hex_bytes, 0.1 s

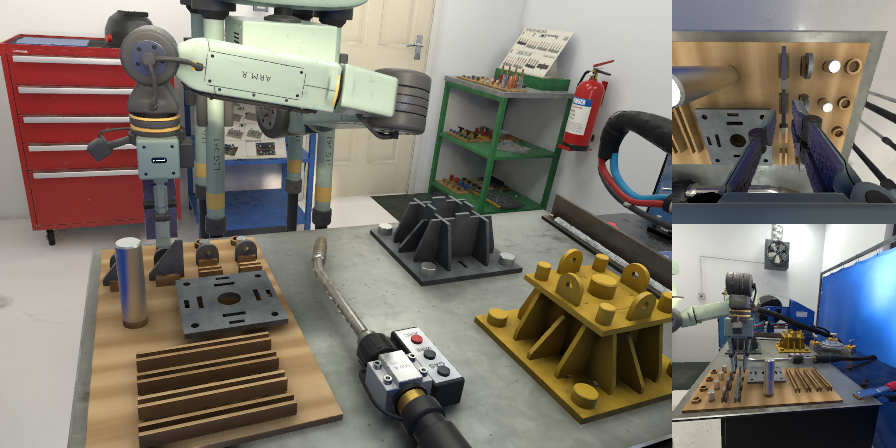R -229 325 665, -1 100 0, -36 0 93, 20. Base. Camera 432, 3 40 91, 100 -8 0

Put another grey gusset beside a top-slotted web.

8017FF886800800800D55800800800
